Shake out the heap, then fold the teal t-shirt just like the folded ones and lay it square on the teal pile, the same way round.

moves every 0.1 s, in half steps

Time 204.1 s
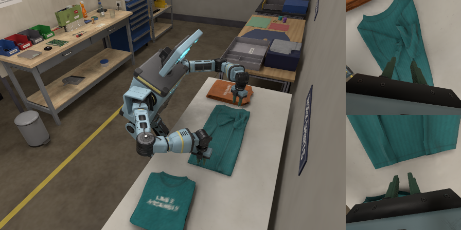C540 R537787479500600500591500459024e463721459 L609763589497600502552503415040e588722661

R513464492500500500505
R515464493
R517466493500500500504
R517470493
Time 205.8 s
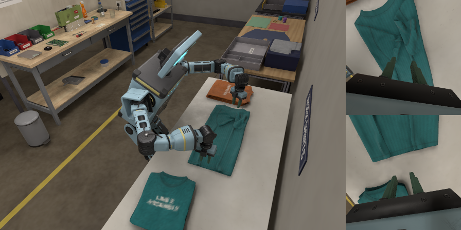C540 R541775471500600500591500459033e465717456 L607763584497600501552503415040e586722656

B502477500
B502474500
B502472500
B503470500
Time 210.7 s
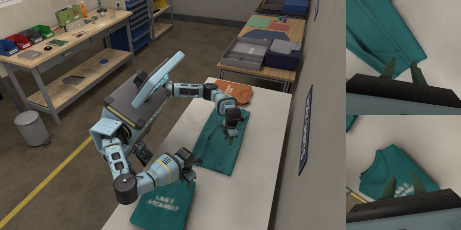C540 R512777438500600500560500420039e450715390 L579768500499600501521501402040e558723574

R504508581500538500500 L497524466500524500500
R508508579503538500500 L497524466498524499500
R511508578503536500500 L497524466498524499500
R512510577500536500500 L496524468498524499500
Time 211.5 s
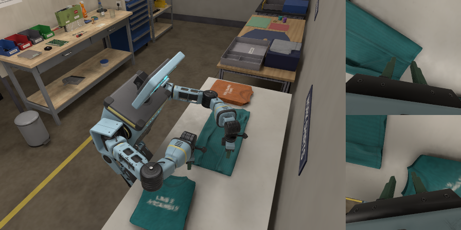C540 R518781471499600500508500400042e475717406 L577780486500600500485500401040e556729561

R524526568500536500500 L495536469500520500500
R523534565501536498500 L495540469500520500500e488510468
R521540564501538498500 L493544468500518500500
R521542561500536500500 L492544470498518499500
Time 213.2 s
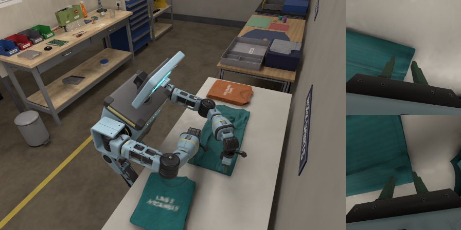C540 R527800497500600500460500408045e493729429 L575800476500600500461500408043e550738549

R505524513 L506524512503500500500
R504518512 L504518508
R503512507 L504510505
hold
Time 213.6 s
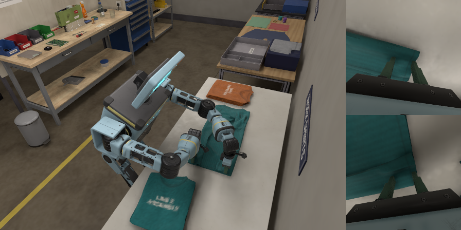C540 R528804500500600500460500408045e493732432 L576804478500600501460501408043e550740550

R500502500500500500497
R500500500500500500509
hold
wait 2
L500502500
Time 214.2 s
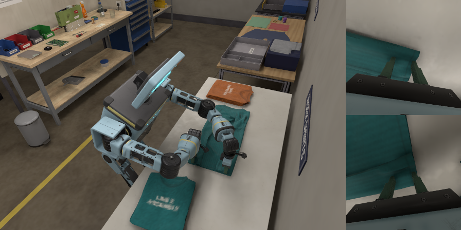C540 R528804500500600500460500408044e493732432 L576804478500600501460501408043e550740550

R500502500 L500504500
R500504500 L500508500
R500504500 L500508500
L500506500
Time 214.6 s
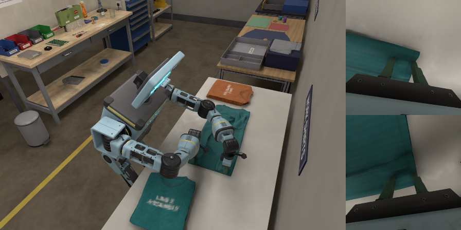C540 R528805499500600500460500408044e493732432 L576805478500600501460501408043e550740550

R500504500 L500506500
L500508500
R500504500
hold
R500504500
hold
R500506500
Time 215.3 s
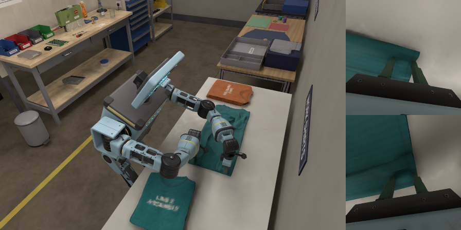C540 R528805500500600500460500408044e493732432 L576805478500600501460501408043e550740550

R500506500502500501490 L500506500500500500492
R500504500502500501490
hold
hold
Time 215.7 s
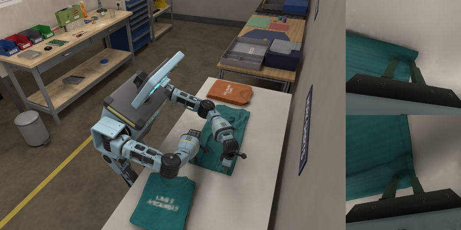C540 R528805500500600500460500408034e493733432 L576805478500600500460501408035e550740550

R500504500500500500491 L502508501500500500490
L502508501500500500490
R502506501
L499506502
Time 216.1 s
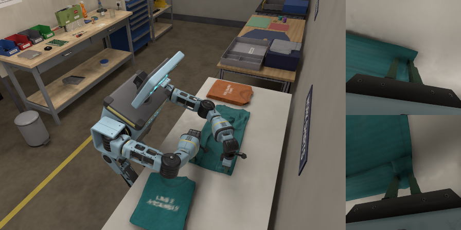C540 R528805500500600500460500408026e494733432 L576805478501600500460500408025e550740550

R501504498500500500492 L499506502502500501492
L500508500
hold
hold
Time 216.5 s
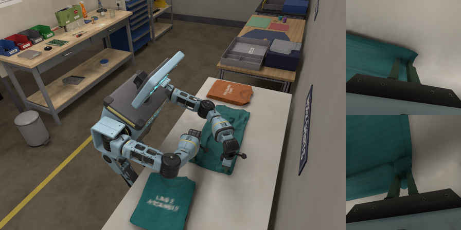C540 R528805500500600500460500408018e494733432 L576805478500600501460501408018e550740550

R500506500500500500491 L500506500499500502491
R500506500500500500491 L500508500499500502491
R500506500500500500495 L500508500500500500495
R500506500502500501495 L500506500500500500495
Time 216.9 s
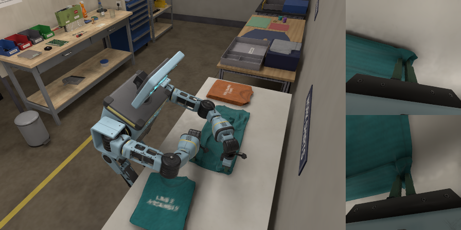C540 R528805500500600500460500408011e494732432 L576805478500600500460500408004e550741550

R500506500502500501495
R501504498 L500508500
hold
R501506498 L500508500500500500490
hold
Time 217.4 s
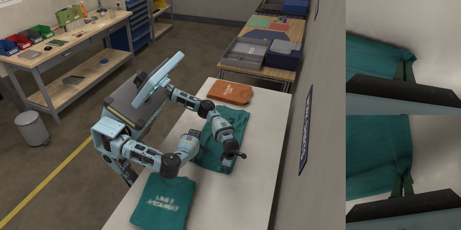C540 R528805500500600500460500408006e493733432 L576805478500600500460500408003e550741550

hold
hold
hold
hold
L500506500
hold
L500508500
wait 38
R500502497500500500512 L500506500502500501515
R500500497500500500524 L498502499502500501527
R499500494 L498502496
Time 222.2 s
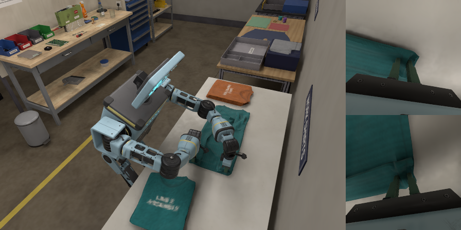C540 R528805499500600500460500408022e493733432 L576805478500600501460501408018e550740550

R498500496500500500520 L498502496500500500524
R498500496 L498502496
R497500493500500500510 L496504495500500500510
R497500493 L497502493
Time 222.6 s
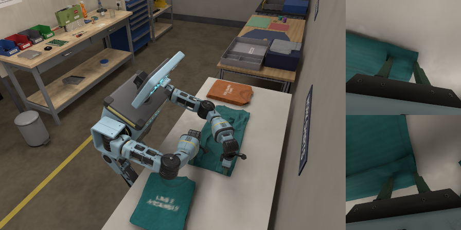C540 R527805498500600500460500408052e493732431 L576805477500600501460501408052e549740549

R497500493500500500504 L497502493500500500504
R499496494 L496498495
R498492496 L498494496
R496484495 L497484493
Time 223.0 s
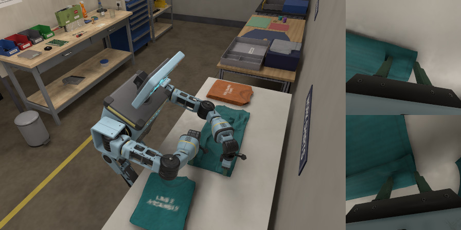C540 R527804497500600500460500408056e492732430 L575804476500600501460501408056e549740548

R495478489 L494476491
R495476489 L494476491
R496482492 L496482492
R498490496 L499490494
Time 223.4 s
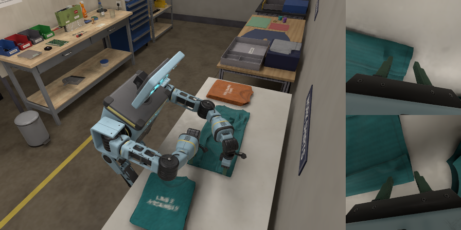C540 R526799495500600500460500408056e491729427 L574799474500600501460501408056e549738547

hold
R500500500
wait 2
R500504500501500498500 L500504500
R500508500504498498500 L499508502503500500500
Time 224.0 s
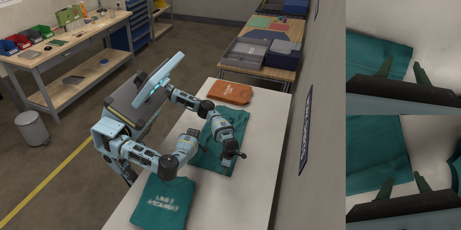C540 R526799495501600501460501408056e491729427 L574800474500600501460501408056e549738546

R500514497504496498500 L499512502504502498500
R500516497505496496500 L502516501507502497503
R498518499508498496500 L502518501508502496500
R498518499507498497500 L500516500508502496500
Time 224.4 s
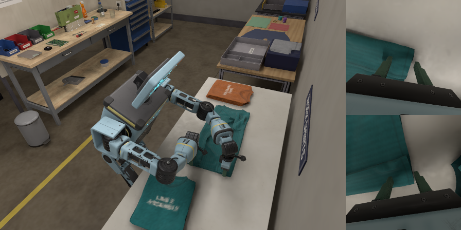C540 R525803495503600506462507408056e489732424 L574803474503600506458506409059e548739544

R498514499504498498500 L499512502505502496500
R500510500504498498500 L499508502
hold
hold
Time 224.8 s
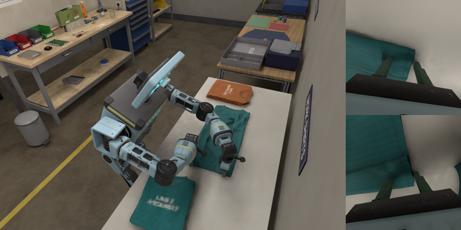C540 R525804495504600508464509407056e488733423 L574804474504600507458508410059e547739543

hold
L500502500
R500502500 L502504501
R500504500 L500506500
R500504500 L500506500
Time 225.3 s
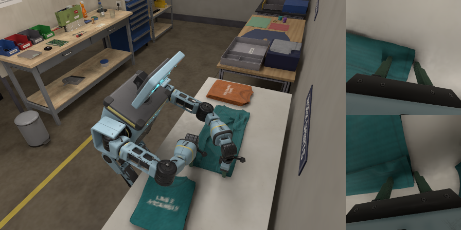C540 R525805495504600508463509407056e488734423 L574805474504600507458508410059e547740543

L500506500
R500502500 L500506500
L500506500
R500504500
L500506500502500501500
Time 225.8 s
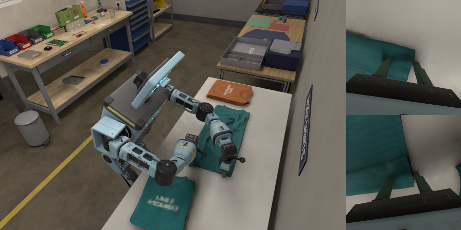C540 R525805495504600508464509407056e488734423 L574805474504600507458508410058e547740542

hold
R503502500
R503504500
R502504501501500498496 L500506503500500500494
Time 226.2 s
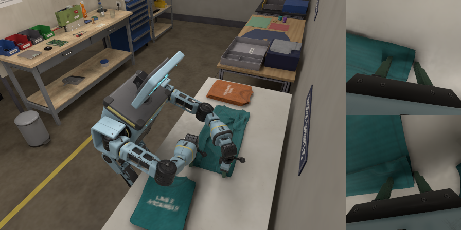C540 R525805495504600508463509407055e488734423 L574805474504600507458508410058e546740542

R503504502 L502506504503500500500
R504504505501500498493 L504506508503500500493
R504504508503500500500 L504506508503500500500
R506502509504498498494 L506506509504500498493
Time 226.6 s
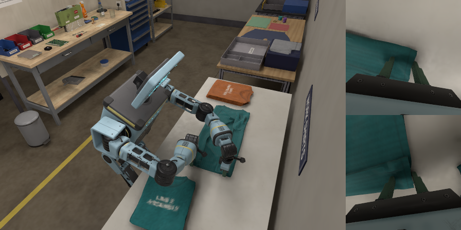C540 R526805496504599509463510407040e488734424 L575805475504600509458510410041e547740542

R506502509 L506506512
R504502508504500498494 L506506512504500498494
R504504508504500498500 L506506512506500499500
R505502506504500498494 L506506509506500499494
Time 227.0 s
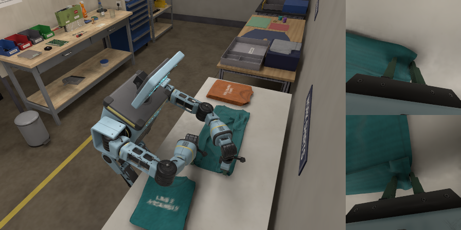C540 R526805497506599510464512407035e488735424 L575805476505599511458512410034e547740542

R506502509507500497500 L506506509507500497500
R504502508507500497494 L508506510507500497494
R503504507507500497500 L506506512507500497500
R504502505508500496494 L506504512508498496493
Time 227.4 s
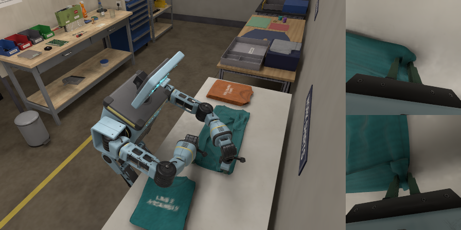C540 R527805498508598515464517408017e488736423 L576805477507599515458517411017e546739541

R506502509508500496500 L506504512508498496500
R505502506505500496493 L506506509507500497494
R504504508 L506506509
R504504505500500500494 L504506508503500500494
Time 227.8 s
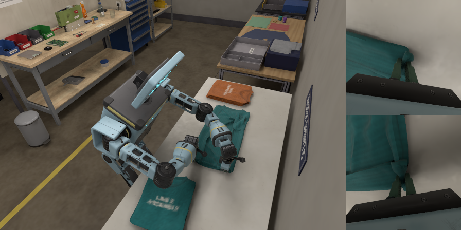C540 R528805499510598518465521409012e487737422 L577805479509598518458520411012e546739540

R502502504502500501494 L503506507500500500494
L502506501
L502506501
R501504498
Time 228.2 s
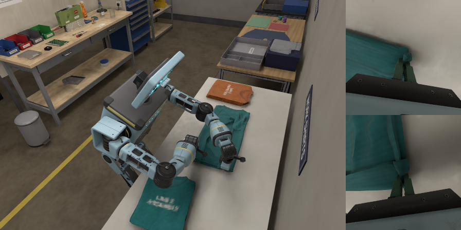C540 R528805500509598519465521409007e487737422 L577805479509598518458520412006e546739541

L502506501500500500490
hold
hold
hold
hold
hold
R500506500
hold
R501504498
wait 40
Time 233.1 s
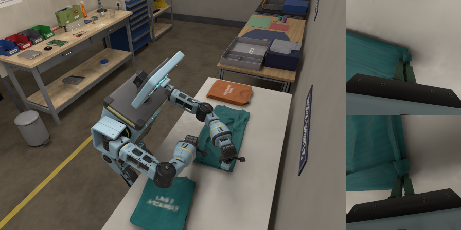C540 R528805500509598519465521409007e487737422 L577805479509598518458521412005e546739541

R500498500 L502498501
R502490501 L502490504
R503472507 L504474508
R503456509 L505458511
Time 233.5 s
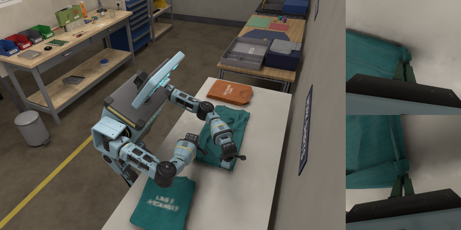C540 R528802501509598519465521409007e488736423 L577802480509598518458521412005e547738543

R504446512498502499500 L504448512
R506442516 L506444516
R508442520499500502500 L507442517
R508444523498500503500 L510442521499500502500
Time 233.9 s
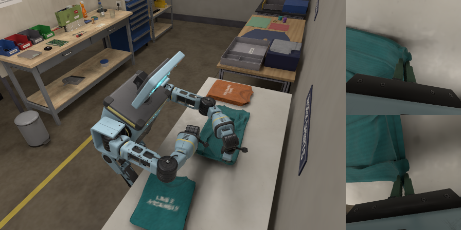C540 R530789505509598518464520409007e490729425 L579789484509598518458520411005e550732547

R509444526 L510446524498500503500
R509446528496502502500 L511446527
R511448530 L509448528497498500500
R513448531499502502500 L513448531497498500500e514470536
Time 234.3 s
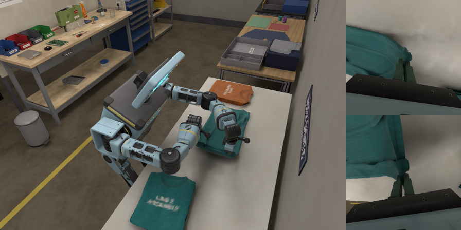C540 R532778510508598516463518409007e494722432 L581778489508598516459518411005e554727554

R513450534498502503500 L513450534496500502500
R514448539 L515448535
R515452542497502500500 L516450540497498500500
R515454542497502500500 L516452540496498502500
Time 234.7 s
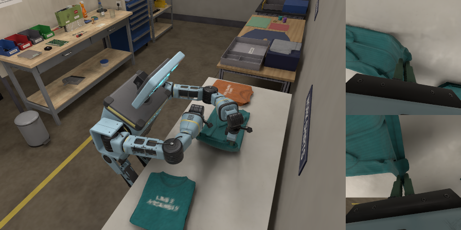C540 R536766519507599513461515409007e498716441 L584766498507599514459516410005e556721562

R514458539 L515460537e506470536
R514466536499500502500 L513466534e503464534
R510476524 L510476524e501476523
R507486515 L507486515499500502500
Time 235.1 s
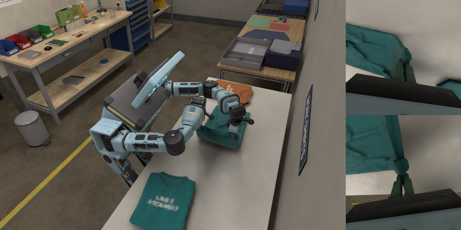C540 R538759526506599512461514409007e500711450 L587759505506599513459514410005e557715569

R503494507500502500500 L503494507
hold
hold
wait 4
B500501500
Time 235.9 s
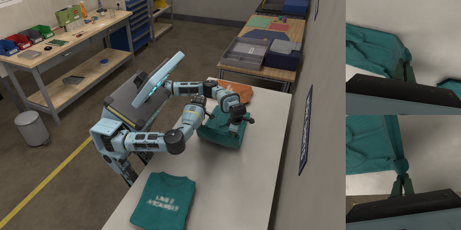C540 R538758527506599512460514409007e500711451 L587758505506599513459514410005e557715570

B500503500
B500506500
B500511500
B500515500
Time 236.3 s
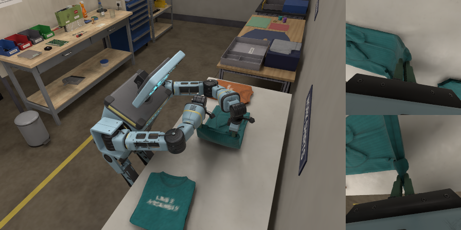C540 R539758528506599512460514409007e501711454 L588758507506599513459514410005e559715572

B500519500
B500522500
B500525500
B500528499
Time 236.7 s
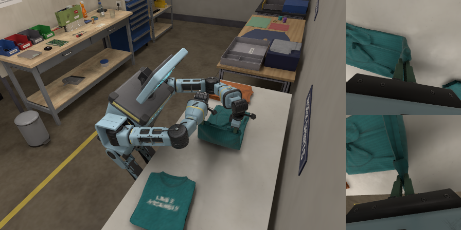C540 R544758537506599512460514409007e505711462 L592758516506599513459514410005e563715581

B500531499
B500533500
B500534500
B500536500
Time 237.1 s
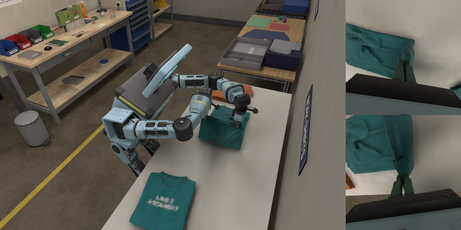C540 R549758548506599512460514409007e512711475 L598758527506599513459514410005e569715594

B500537500
B500537500
B500537499
B500537499
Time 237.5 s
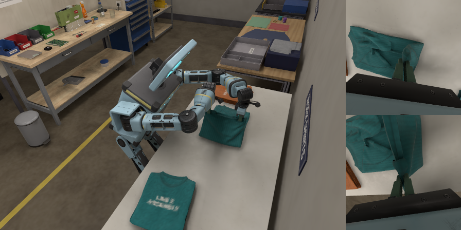C540 R557758563506599512460514409007e519711490 L605758542506599513459514410005e577715608

B500536500
B500535500
B500533500
B500531499
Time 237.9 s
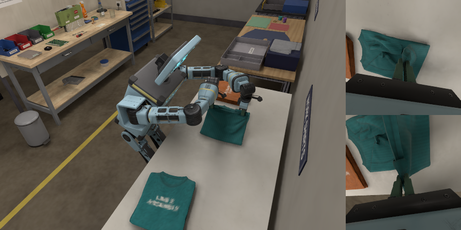C540 R564758577506599512460514409007e526711503 L612758555506599513459514410005e584715622

B500529499
B500526500
B500522500
B500519500
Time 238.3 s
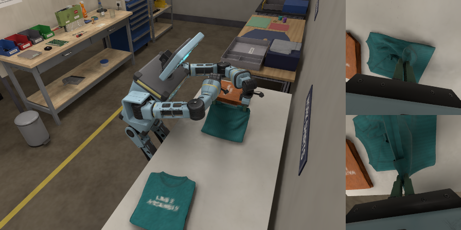C540 R570758589506599512460514409007e531711514 L618759567506599513459514410005e589715632

B500515500
B500511500
B500507500
hold
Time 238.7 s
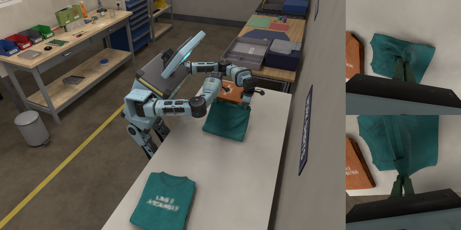C540 R572758594506599512460514409007e533711518 L621759572506599513459514410005e591715637

hold
hold
hold
hold
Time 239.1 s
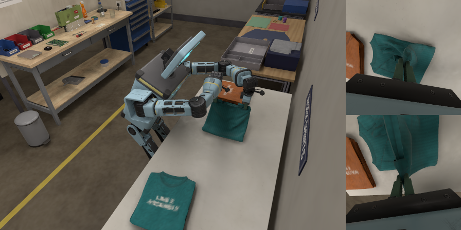C540 R572758593506599512460514409007e533711518 L620758572506599513459514410005e591715637

hold
hold
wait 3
R498500499 L498500499
R498500496 L498500496 B500501500
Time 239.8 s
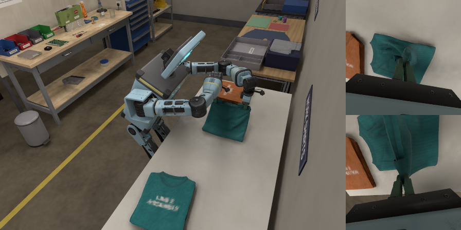C540 R572758593506599512460514409007e533711518 L621758572506599513459514410005e591715637

R497500493 L497500493 B500503500
R497500493 L497500493 B500504500
R496500492 L496500492 B500505500
R494500488 L494500488 B500507500
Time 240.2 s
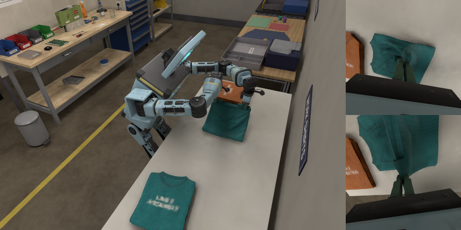C540 R572758593506599512460514409007e534711518 L621758572506599513459514410005e592715637

R493500485 L493500485 B500508500
R493500485 L493500485 B500509500
R491500484 L493500483 B500510500
R489500480 L489500480 B500511500
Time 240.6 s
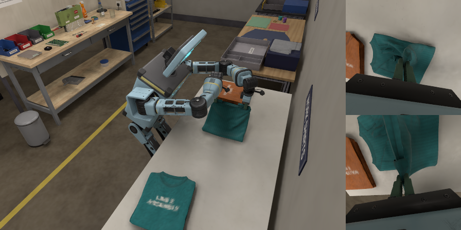C540 R572758593506599512460514409007e534711518 L621758572506599513459514410005e593715637

R490500479 L489500478 B500512500
R489500478 L489500478 B500513500
R487500476 L487500476 B500513500
R486500475 L488500475 B500514500
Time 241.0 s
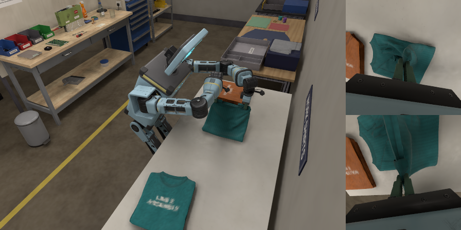C540 R572758593506599512460514410007e535711517 L620759572506599513459514410005e594715638

R487500474 L486500471 B500515500
R488500472 L487500474 B500516499
R485500473 L487500474 B500516499
R486500471 L485500473 B500516500
